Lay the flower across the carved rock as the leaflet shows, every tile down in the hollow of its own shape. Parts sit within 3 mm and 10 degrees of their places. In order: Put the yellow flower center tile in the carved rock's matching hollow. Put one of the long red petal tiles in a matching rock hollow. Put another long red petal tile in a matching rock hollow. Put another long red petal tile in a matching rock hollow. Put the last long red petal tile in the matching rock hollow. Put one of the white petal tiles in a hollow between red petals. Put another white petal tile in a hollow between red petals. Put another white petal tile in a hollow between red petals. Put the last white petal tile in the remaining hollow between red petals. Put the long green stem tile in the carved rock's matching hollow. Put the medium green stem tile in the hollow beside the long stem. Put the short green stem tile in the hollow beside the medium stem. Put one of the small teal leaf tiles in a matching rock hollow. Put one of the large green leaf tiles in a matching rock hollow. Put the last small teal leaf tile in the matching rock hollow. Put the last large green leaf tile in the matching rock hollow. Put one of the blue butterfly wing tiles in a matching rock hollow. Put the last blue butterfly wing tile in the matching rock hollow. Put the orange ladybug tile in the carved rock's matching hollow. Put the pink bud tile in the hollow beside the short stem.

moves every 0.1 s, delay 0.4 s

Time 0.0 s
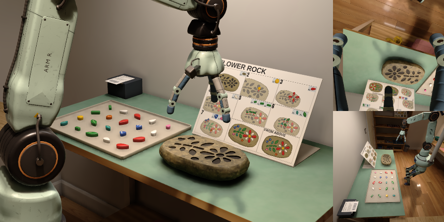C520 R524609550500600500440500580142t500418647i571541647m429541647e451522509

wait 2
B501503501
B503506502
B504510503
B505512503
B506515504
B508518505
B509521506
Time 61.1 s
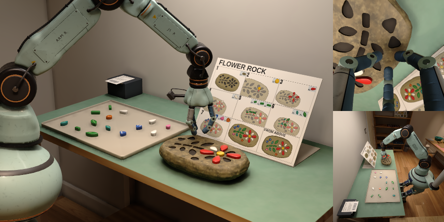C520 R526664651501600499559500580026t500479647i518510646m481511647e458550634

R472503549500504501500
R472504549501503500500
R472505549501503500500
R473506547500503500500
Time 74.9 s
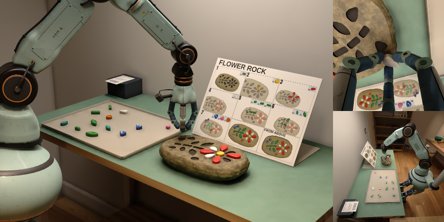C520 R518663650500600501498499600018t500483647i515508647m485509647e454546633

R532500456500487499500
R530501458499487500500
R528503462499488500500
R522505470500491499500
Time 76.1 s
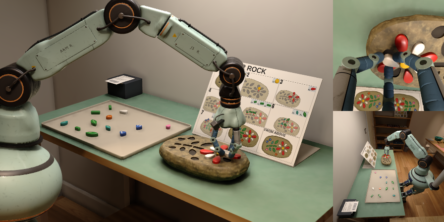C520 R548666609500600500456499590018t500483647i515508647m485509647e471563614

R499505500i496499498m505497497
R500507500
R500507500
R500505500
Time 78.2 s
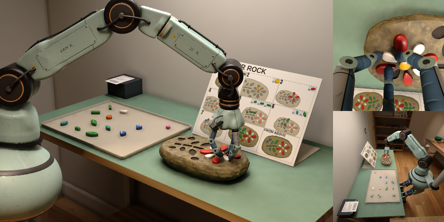C520 R547667610500600500456500590025t500479647i518510646m483510646e471563615

R470500547500511501500
R470500546500511501500
R469500547500511500500
R469500547500510500500
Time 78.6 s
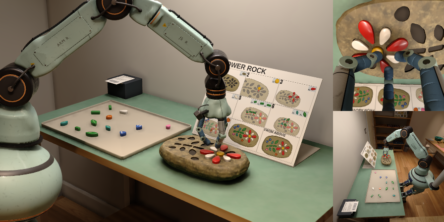C520 R537664626501600500467500594025t500479647i518510646m482511646e465555622

R470500546500510501500
R470500546501510501500
R470500546501511500500
R470500547500511500500
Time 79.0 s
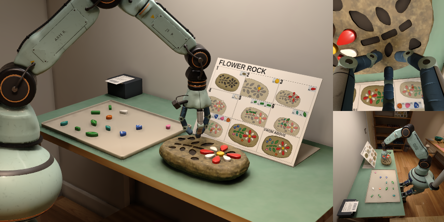C520 R522664648501600499484501599025t500479647i518510646m482511646e455547634

R470500546500510501500
R470500546501510501500
R470500546501511500500
R469500548501511500500
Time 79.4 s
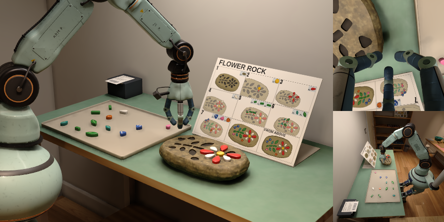C520 R511664666501600500499500600025t500479647i518510646m482511646e449545640

R470500546501510501500
R470501546500510501500
R470502547500511500500
R470503547501511500500
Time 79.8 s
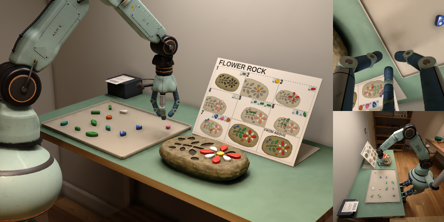C520 R497664686501600499515500599025t500479647i518510646m482511646e443544648

R470503545501511501500
R470504546501511500500
R470507547501510500500
R471509546501510500500
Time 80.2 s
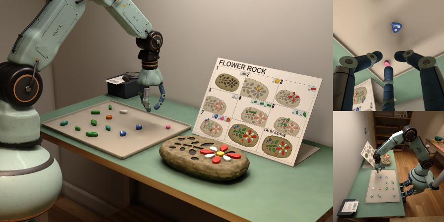C520 R484664707501600499530501595025t500479647i518510646m482511646e438546657

R471510545500510501500
R472513543500510501500
R475516538501510500500
R482517529501508500500
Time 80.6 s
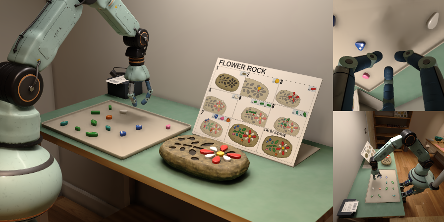C520 R471667727500600500545500589025t500479647i518510646m482511646e433551667

R489515517501505500500
R494512508501503500500
R499505502
hold
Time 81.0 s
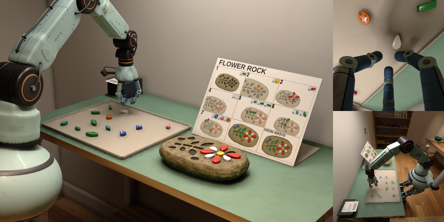C520 R458673746500600499559501581025t500479647i518510646m482511646e429562680

hold
R500500500
R500503500t500498500i502501500m498501500
R501508500
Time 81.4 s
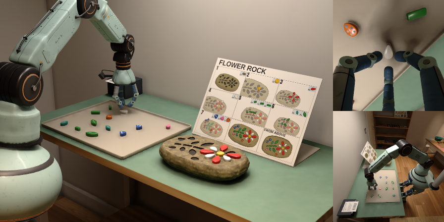C520 R457676748500600500561500579025t500479647i518510646m482511646e428564682

R501512500
R500513500
R500511500
R500507500
R500504500
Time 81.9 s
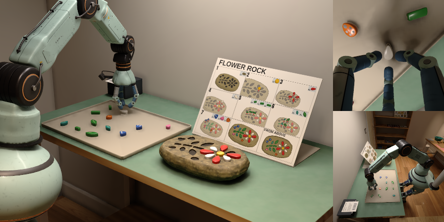C520 R457678748500600500561500579028t500478647i519511646m481511646e429565682

hold
hold
hold
Rt500505500i496498500m504498500
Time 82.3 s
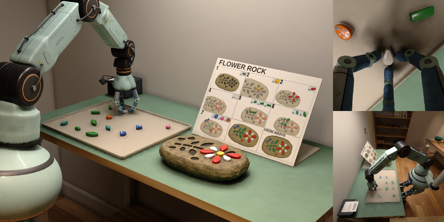C520 R457682748500600500561500579029t500477647i520511646m480512646e429568684

hold
Rt500505500i496498500m504497500
Rt500505500i496498500m504497500
Rt500505500i496498500m504497500
Rt500501500i499499500m501499500
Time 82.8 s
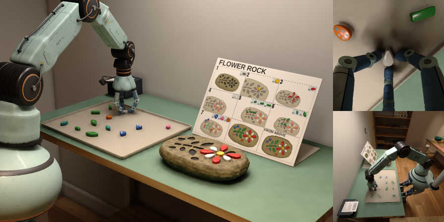C520 R457683748500600500561500579024t500481647i517510646m483510646e429568684

Rt500503498i496497498m504497498
Rm504497497
R500497500
R501490499m504498498
R504483494500499500500
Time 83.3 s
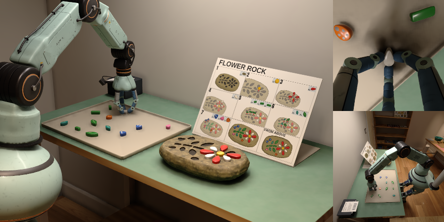C520 R457683748500600500561500579019t500483647i515509647m485509647e429568684

R510477487500498500500
R518475477500496500500
R525476468500495500500
R529481462499495500500
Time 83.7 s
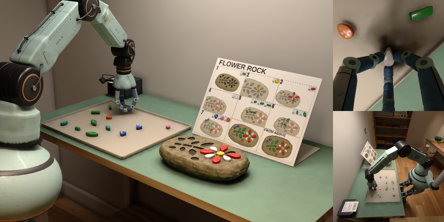C520 R458679747500600500561500580018t500483647i515509647m485509646e429565682

R531485459499494500500
R531488459499494500500
R532490459500495500500
R533492457500495500500
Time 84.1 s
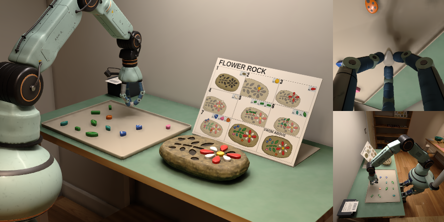C520 R466670736500600501556499583018t500483647i515509647m485509646e431558675

R532494457499494500500
R531496459499494500500
R532497458499494500500
R533499457499495500500
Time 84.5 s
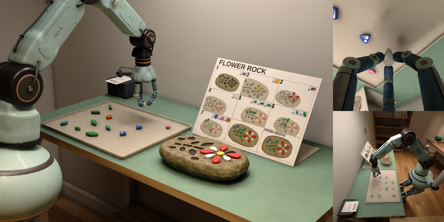C520 R480665718500600501549499587018t500483647i515509647m485509646e436550665

R533500458500495500500
R532500459500494500500
R532500458499494499500
R531500458499495499500
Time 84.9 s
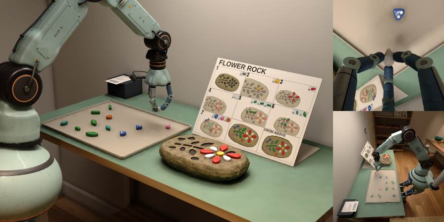C520 R496663697500600500540500592018t500483647i515509647m485509646e443547654

R532500457499495500500
R533500457500494500500
R533500458500494499500
R533500458500495499500
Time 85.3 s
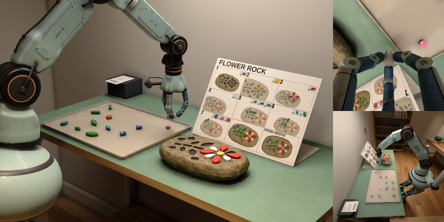C520 R508663681500600500533500595018t500483647i515509647m485509646e447548648

R532499457499495500500
R532500457499494500500
R532500458500494499500
R532500459500495499500i496498498m503498499
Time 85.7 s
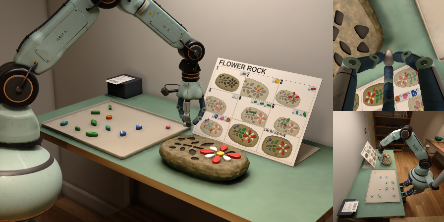C520 R524663661500600501524499597018t500483647i515509647m485509646e456551639

R532500458499495500500
R531501459499494500500
R528503463500495499500
R522505471500496499500
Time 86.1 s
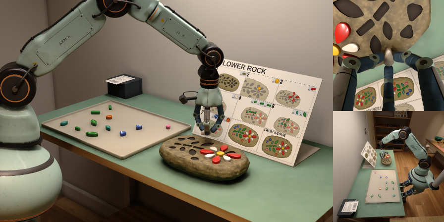C520 R538663642500600501515499599018t500483647i515509647m485509646e464557630

R515507481
R509506489500498500500
R504503496
R501501499499500499500
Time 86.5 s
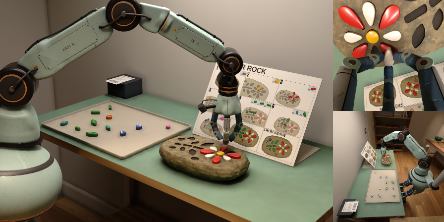C520 R549664628500600500509500600019t500483647i515509647m485509647e470563624

hold
hold
R500502500
R500504500500499500500
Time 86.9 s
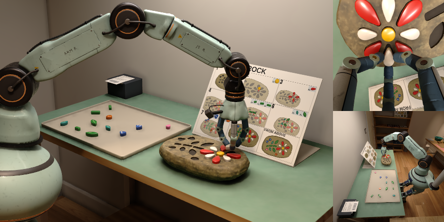C520 R553666624500600500506500600019t500483647i515509647m485509647e473568621

R500506500
R500507500
R500506500
R500504500
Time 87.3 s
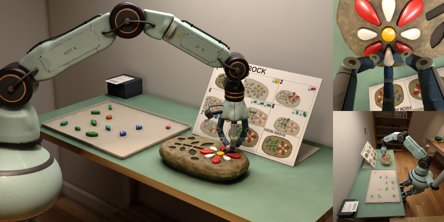C520 R553667624500600500506500600019t500483647i515509647m485509647e473568621

hold
hold
hold
Rt500502499i498498498m503498498
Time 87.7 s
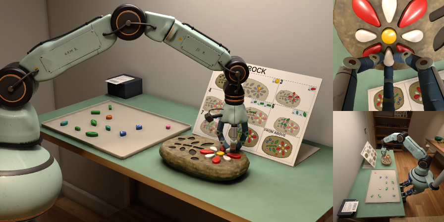C520 R553669624500600500506500600018t500483647i515509646m485509647e474569621

Rt500501500i499499500m501499500
Rt500499500i501501500m499501500
Rt500497500i503502500m497502500
Rt500497500
Rt500497500m498501500
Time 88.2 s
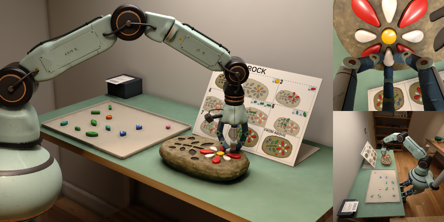C520 R553669624500600500506500600019t500483647i515509646m485509647e474569621

R499499500
R498494501t500497500
R496489504t500497501i503502501
R487488513501501500500i501500501
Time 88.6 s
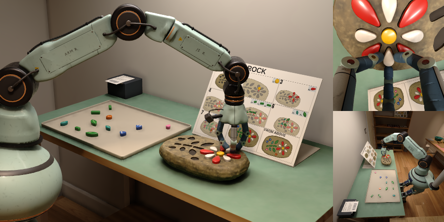C520 R553669624500600500506500600022t500482646i516510645m482510647e474569621

R477490523500502500500
R469493532500503500500t500501500
R463497538500504501500
R461499539500504501500
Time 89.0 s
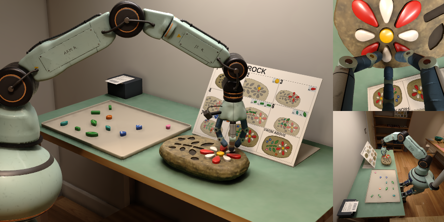C520 R550666626500600500506500600027t500479647i518511646m482511647e472565622

R461500539500504500500
R462500538500504500500
R461500539500504501500
R461499539500504501500
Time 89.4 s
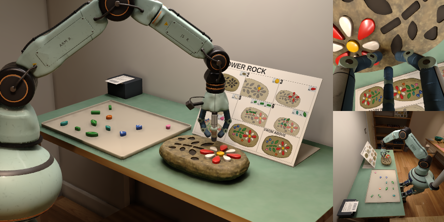C520 R535664641500600500511500599026t500479647i518511647m482511647e462554630

R461499539501504501500
R462500539501504501500
R462501538500504501500
R462500539500504500500
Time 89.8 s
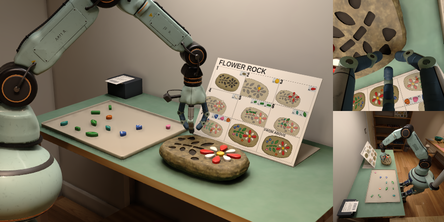C520 R518664658501600499517501598026t500479647i518511647m482511647e453547638

R462499539500504500500
R461500539501504501500
R461500538501504501500
R462500539500504500500
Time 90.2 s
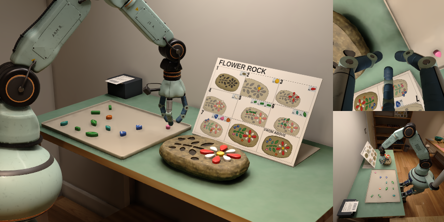C520 R504664673500600499523501597026t500479647i518511647m482511647e446544643

R462500539500504500500
R462500538501504501500
R462501538501504501500
R462502539501504501500
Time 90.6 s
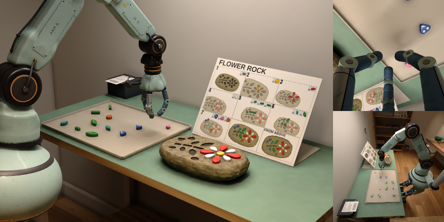C520 R487664689501600500529500596026t500479647i518511647m482511647e438541649

R462502539500504501500
R462503539500504500500
R462504538501504500500
R462506538501504501500
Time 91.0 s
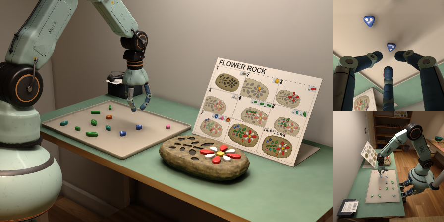C520 R470664706500600500535500594026t500479647i518511647m482511647e431541656

R461508538500504501500
R463509538500504500500
R464511537501504500500
R467514533501504500500
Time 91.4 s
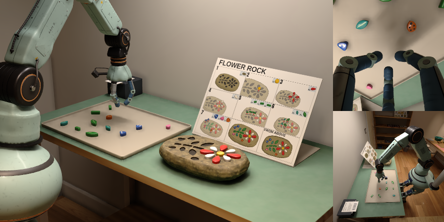C520 R451666725500600500541500591026t500479647i518511647m482511647e424545667

R473516527501503501500
R482516518501502501500
R490515510501502500500
R495509505
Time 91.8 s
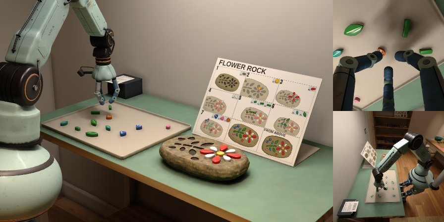C520 R435671741501600499547500588026t500479647i518511647m482511647e418552677

hold
hold
R501500499
hold
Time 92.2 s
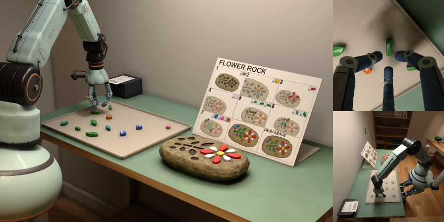C520 R430677746500600500549500587026t500479647i518511647m482511647e416557682

hold
R500505500500501500500t500501500i499499500m501499500
R500511500500502500500
R500513500
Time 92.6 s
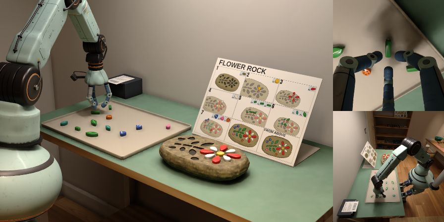C520 R430677746500600500549500587026t500479647i518511647m482511647e416557682

R500512500
R500509500
R500506500
hold
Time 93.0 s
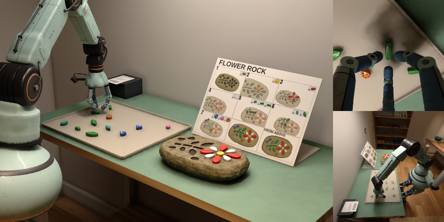C520 R430680746500600500551500586024t500480647i517510647m482510647e416559683

hold
hold
Rt500506500i495497500m505498500
hold
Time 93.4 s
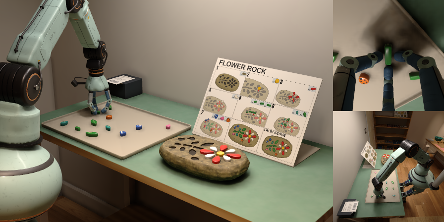C520 R430683746500600500551500586024t500480647i517510647m483510647e416561684

Rt500506500i495497500m505497500
Rt500506500i495497500m505497500
Rt500502499i498499499m502499499
Rt500504498i495497497m505497497
R500497500
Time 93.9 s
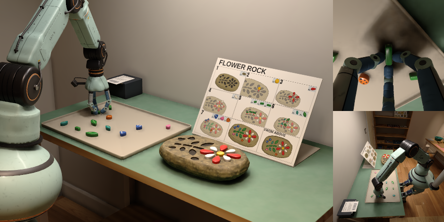C520 R430683746500600500551500586015t500486647i514508647m486508647e416560684

R501490500
R505482494500501500500m504498498
R512476486500502500500
R520474476500504500500
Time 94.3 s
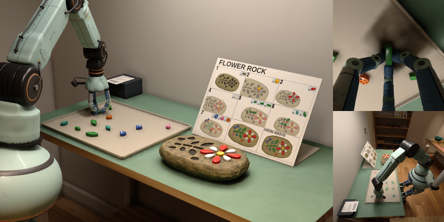C520 R430683746500600500551500586013t500486647i513507647m487508647e416560684

R528476467499506500500
R532481461499506501500
R535485459500506500500
R536488459500506500500
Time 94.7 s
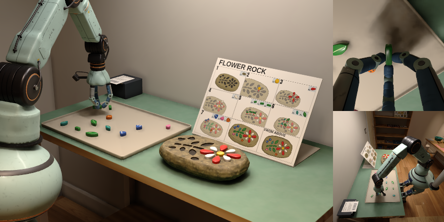C520 R435673741500600501553499584013t500486647i513507647m488507647e418552677

R536490458499506500500
R535493458499506500500
R535495458499506500500
R537497457499506500500
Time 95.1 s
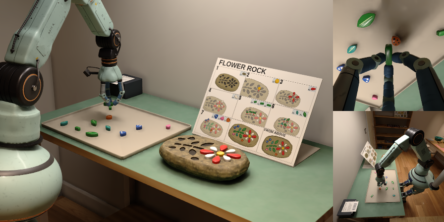C520 R450666723500600501561499579013t500486647i513507647m488508647e423543665

R536498458499506499500
R536499458499506499500
R536499458499506500500
R536500458500506500500
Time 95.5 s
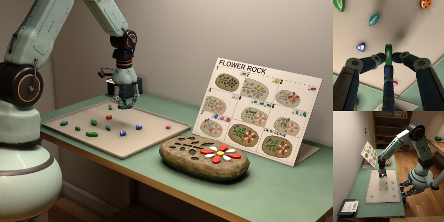C520 R465664705499600501568500573013t500486647i513507647m488508647e428539656

R536500458500506499500
R536500458499506499500
R536500458499506500500
R536500458499506500500
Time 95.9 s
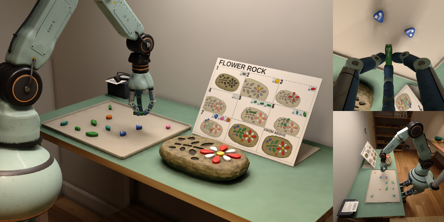C520 R479663688499600500574500568013t500486647i513507647m488508647e433538650

R536500458499506499500
R536500458499506499500
R536500458500506499500
R537500457500507500500
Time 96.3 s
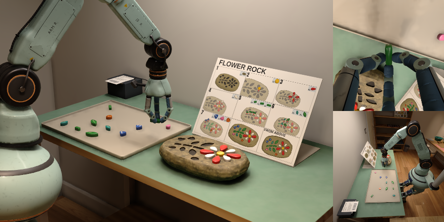C520 R497663668499600500580500560013t500486647i513507647m488508647e442540641

R536500458499506500500
R534501460499506499500
R531503464499505499500
R524505472500504499500
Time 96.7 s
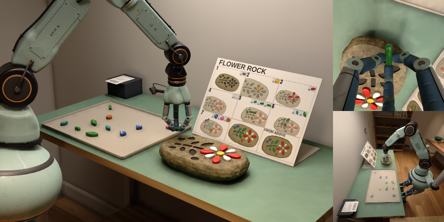C520 R511663651500600501585500553013t500486647i513507647m488508647e448542636

R517506480500503499500
R509505489499502500500
R504503496
hold
